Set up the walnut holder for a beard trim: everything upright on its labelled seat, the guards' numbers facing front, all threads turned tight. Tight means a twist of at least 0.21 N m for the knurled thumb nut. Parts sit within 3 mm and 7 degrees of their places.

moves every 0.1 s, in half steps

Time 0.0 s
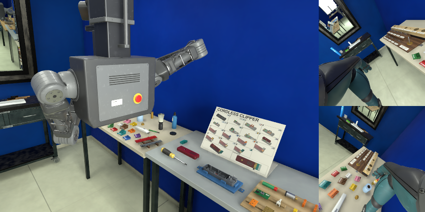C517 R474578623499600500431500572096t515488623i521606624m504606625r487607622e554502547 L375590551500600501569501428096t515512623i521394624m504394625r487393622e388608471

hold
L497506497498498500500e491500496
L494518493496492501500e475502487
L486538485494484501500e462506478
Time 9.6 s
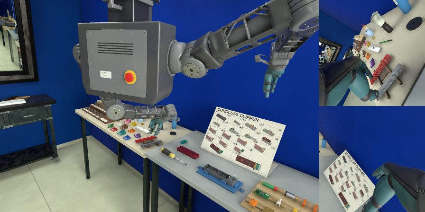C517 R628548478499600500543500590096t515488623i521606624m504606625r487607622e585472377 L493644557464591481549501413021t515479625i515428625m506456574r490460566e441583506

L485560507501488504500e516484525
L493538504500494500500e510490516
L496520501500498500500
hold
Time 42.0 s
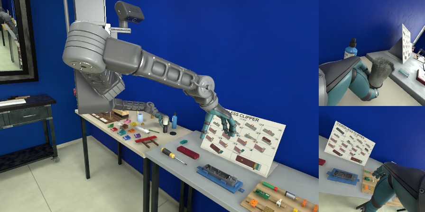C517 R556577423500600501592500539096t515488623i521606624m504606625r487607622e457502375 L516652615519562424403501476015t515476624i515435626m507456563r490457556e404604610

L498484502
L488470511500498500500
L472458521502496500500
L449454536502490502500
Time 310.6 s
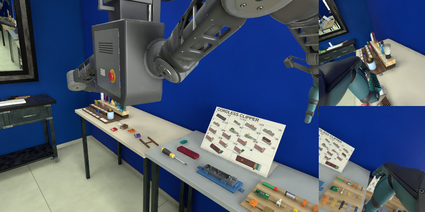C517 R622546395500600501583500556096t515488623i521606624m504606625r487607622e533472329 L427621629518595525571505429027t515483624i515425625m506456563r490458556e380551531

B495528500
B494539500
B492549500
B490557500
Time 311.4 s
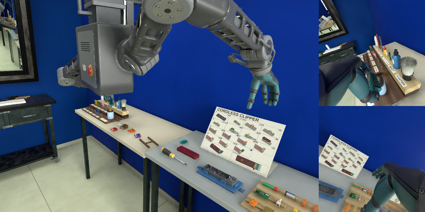C517 R593546425500600501583500556096t515488623i521606624m504606625r487607622e504472360 L398621660518595525571506429027t515483624i515425625m506456563r490458556e351551562

B488564500
B490560500
B492553500
B492544500
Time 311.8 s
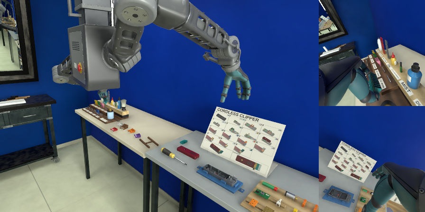C517 R573547446500600501583500556096t515488623i521606624m504606625r487607622e486472378 L378620681518595525571506429028t514483624i515425625m506455563r490457555e333551580

B494534500
B496523500
B498512500
hold
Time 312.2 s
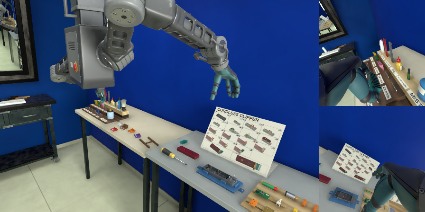C517 R567547452500600501583500556096t515488623i521606624m504606625r487607622e478472386 L372620686518595525571506429028t514483624i515425625m506455563r490457555e325551588

hold
hold
hold
hold
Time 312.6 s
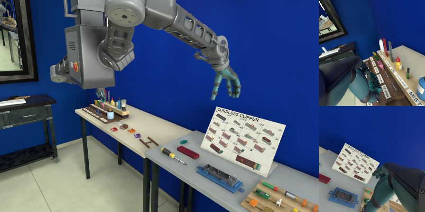C517 R567547451500600501583500556096t515488623i521606624m504606625r487607622e479472386 L372621686518595525571506429028t514483624i515425625m506455563r490457555e326551588

hold
L499504504503500497500
L496508511508502492500
L493516522517502486500
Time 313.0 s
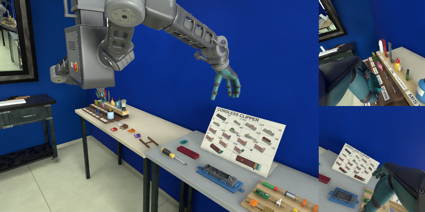C517 R567547451500600501583500556096t515488623i521606624m504606625r487607622e479472386 L372622688521593529570506429028t514483624i515425625m506455563r490457555e326552587

L491520533523502483500
L490524537526502480500
L490524539530504477500e519538475
L488528540532504476500
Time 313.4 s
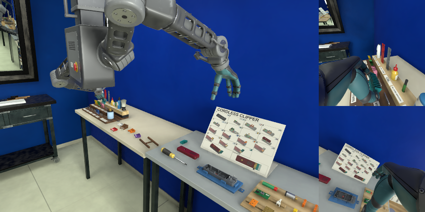C517 R567547451500600501583500556096t515488623i521606624m504606625r487607622e479472386 L371626696535582545570509429028t514483624i515425625m506455563r490457555e328558582

L488528540530504477500
L491528541530504477500
L489526541530504477500
L489526541532502476500
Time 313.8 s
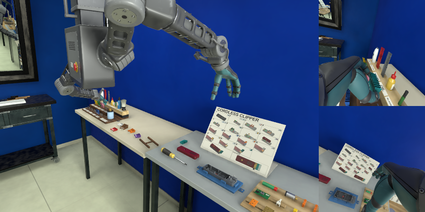C517 R567547451500600501583500556096t515488623i521606624m504606625r487607622e479472386 L369631706549564559569512429028t514483624i515425625m506455563r490457555e339570578

L489526541530502477500
L493534532524502480500
L496536526519502483500
L501532512
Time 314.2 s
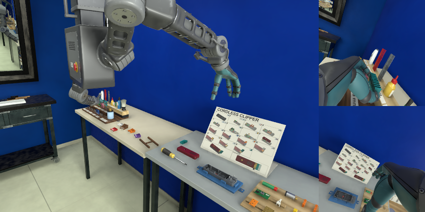C517 R567546451500600501583500556096t515488623i521606624m504606625r487607622e479472386 L368637712558547566570513429028t514483624i515425625m506455563r490457555e361583580

L501522506505500497500
hold
L500504500
hold
hold
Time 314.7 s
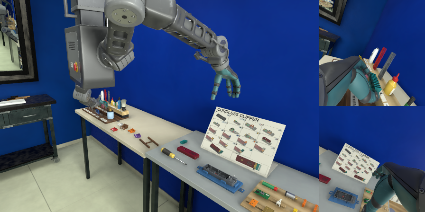C517 R567547451500600501583500556096t515488623i521606624m504606625r487607622e479472386 L368639712558546567570514430028t514483624i515425625m506455563r490457555e366584583

hold
L500504502
L500510502
L500512502
L500510500
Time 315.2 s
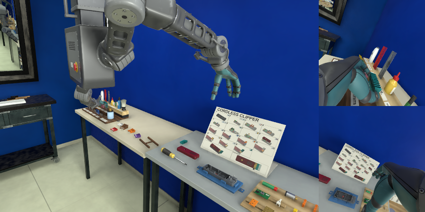C517 R567546451500600501583500556096t515488623i521606624m504606625r487607622e479472386 L368641713558546567570514430028t514483624i515425625m506455563r490457555e368584584

L501506504
L503502505500498500500
L500500508
L497502507
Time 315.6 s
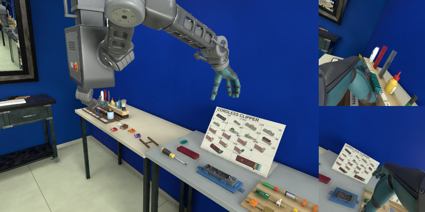C517 R567546451500600501583500556096t515488623i521606624m504606625r487607622e479472386 L368642714558546567570514430028t514483624i515425625m506455563r490457555e369584585

L495506505497500497500
L495508503495502495500
L492510502490502492500
L493508504490502490500
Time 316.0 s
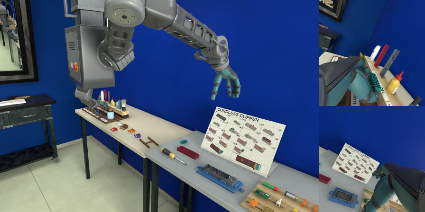C517 R567546451500600501583500556096t515488623i521606624m504606625r487607622e479472386 L368643714560546565570509429028t514483624i515425625m506455563r490457555e366582588

L493510504490502490500
L494512501490502492500
L496510501
L498512500
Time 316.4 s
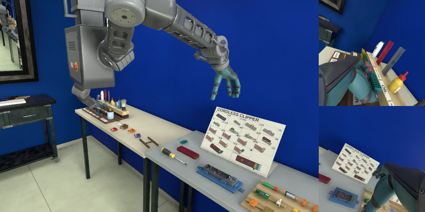C517 R567547451500600501583500556096t515488623i521606624m504606625r487607622e479472386 L367645715563547561569500428028t515483624i515425625m506455563r490457555e362579590

L500512500
L500512500
L500510500
L500500500
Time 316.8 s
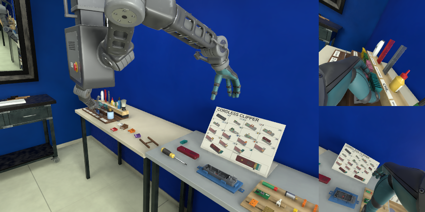C517 R567546451500600501583500556096t515488623i521606624m504606625r487607622e479472386 L367647715564547561569500428028t515484624i515426625m506455563r490457555e364579592

hold
hold
hold
hold
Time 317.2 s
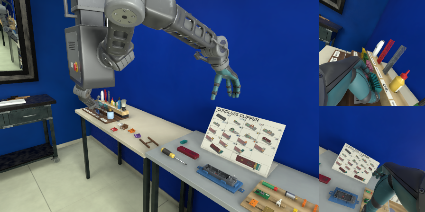C517 R567547451500600501583500556096t515488623i521606624m504606625r487607622e479472386 L367647715563547561569500428028t515484624i515426625m506455563r490457555e364579592

hold
Lt500487498i501511498
Lt500494499i501505499
Lt500501500i500499500
Lt500502500i500498500
Lt500504500i500496500
Lt500506500i500492500m500501503r500501503
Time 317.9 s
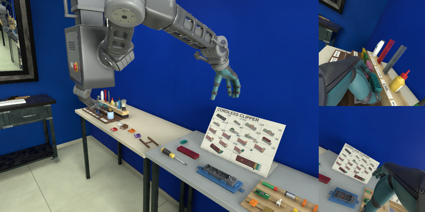C517 R567547451500600501583500556096t515488623i521606624m504606625r487607622e479472386 L367647715563547561569500428032t515486624i515423625m506455563r490457555e364579592

Lt500504500i500494500m500500506r500503506
L500498500t500501500m500500506r500502507
Lm500500506r500501506
Lm500501505r500500504
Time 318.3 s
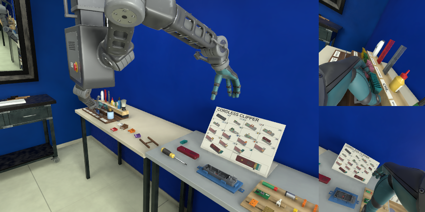C517 R567546451500600501583500556096t515488623i521606624m504606625r487607622e479472386 L367647715563547561569500428038t515490624i515418625m506455570r490459563e363579591

Lm500501504r500500503
L498496498
L495492495
L489486486
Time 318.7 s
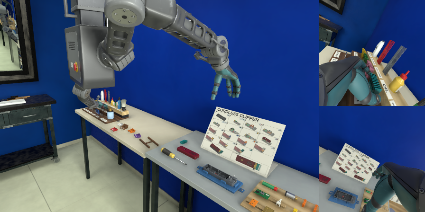C517 R567547451500600501583500556096t515488623i521606624m504606625r487607622e479472386 L366646714563547561569500428037t515489624i515417625m506456574r490459566e362579590

L485476479
L489464472495498503500
L506456464490498509500
L528454453485498514500
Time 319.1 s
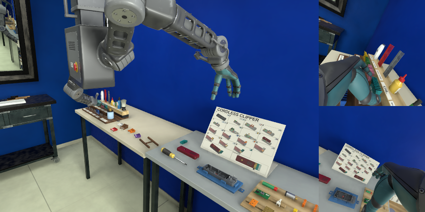C517 R567547451500600501583500556096t515488623i521606624m504606625r487607622e479472386 L365639709561551560570500429037t515489624i515417625m506456574r490459566e349577581

L546460442479498517500
L557466436474498520500
L561472435472496521500e431424520
L563474434472496521500e453436529
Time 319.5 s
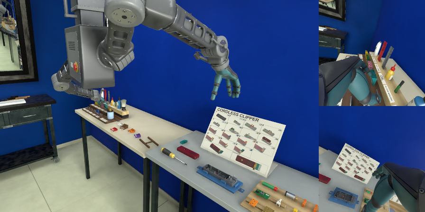C517 R567547451500600501583500556096t515488623i521606624m504606625r487607622e479472386 L375632695551568552573498431037t515489624i515417625m506456574r490459566e330562580

L563472436472498521500
L561472437472498523500
L560474439472498523500e498476535
L561476443472498523500e507484541
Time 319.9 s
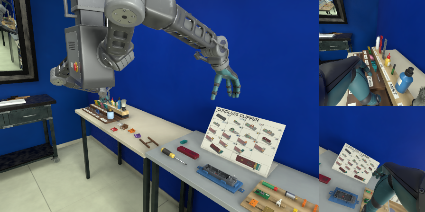C517 R567546451500600501583500556096t515488623i521606624m504606625r487607622e479472386 L387628681538584538575496434037t515489624i515417625m506456574r490459566e327555586

L558476448474498520500e516494544
L549480456477498517500e519500537
L534486470484498512500e517502529
L520490487492498508500
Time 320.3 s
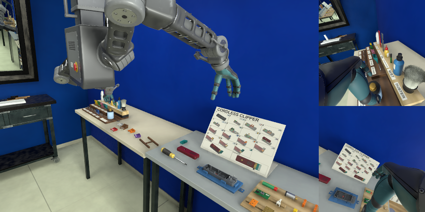C517 R567546451500600501583500556096t515488623i521606624m504606625r487607622e479472386 L396625670526593525576496436037t515489624i515417625m506456574r490459566e330554593

L507496496
hold
hold
L500500502
hold
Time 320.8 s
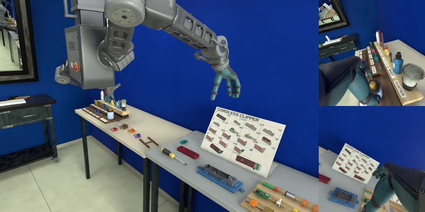C517 R567546451500600501583500556096t515488623i521606624m504606625r487607622e478472386 L397624670525594524577496436037t515489624i515417625m506456574r490459566e330554594

hold
L502500502
hold
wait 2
R500498500 L500498500
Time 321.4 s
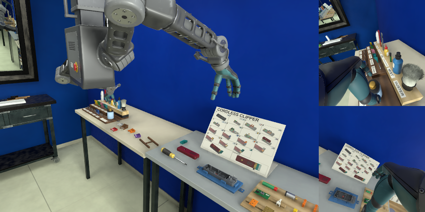C517 R567547451500600501583500556096t515488623i521606624m504606625r487607622e478472386 L397624670525594524577496436037t515489624i515417625m506456574r490459566e331554594

R500488500e500488500 L500488500e500488498
R500472500e500470500 L500472500e500470498
R500456500e500456500 L500456500e500456500
R500448500e498454500 L500448500e498452500
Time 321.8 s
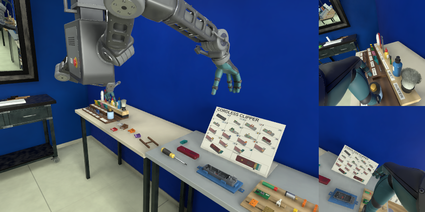C517 R567540451500600501583500556096t515488623i521606624m504606625r487607622e478467386 L397617670525594524577496436037t515489624i515417625m506456574r490459566e331549594

R500448500e498456500 L500446500e498454498
R500454500e500458500 L500454500e498456498
R500468500e504458501 L500470500e502460500
R500486500 L500488500e502476502
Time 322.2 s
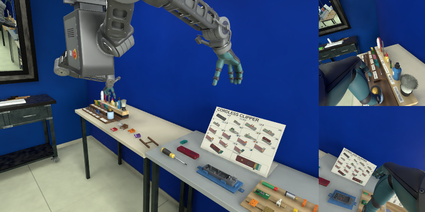C517 R567531451500600501583500556096t515488623i521606624m504606625r487607622e478458386 L397609670525594524577496436037t515489624i515417625m506456574r490459566e331540594

hold
hold
hold
L500498500
L502500498
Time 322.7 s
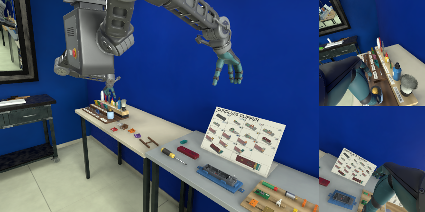C517 R567531451500600501583500556096t515488623i521606624m504606625r487607622e479457386 L397609670525594524577496436037t515489624i515417625m506456574r490459566e331539594

L508508490497500503500
L518520480491500506500
L535538465484498512500
L546552451479496517500
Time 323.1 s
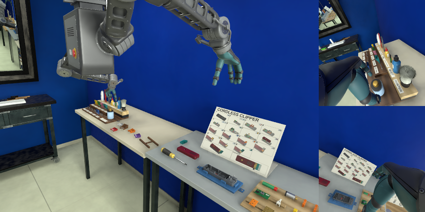C517 R567531451500600501583500556096t515488623i521606624m504606625r487607622e479457386 L402615664519597517578496437037t515489624i515417625m506456574r490459566e334542596

L555560442476496520500
L556562440474496522500e576552518
L558564440472496523500e583554512
L558564440472496523500e589556502
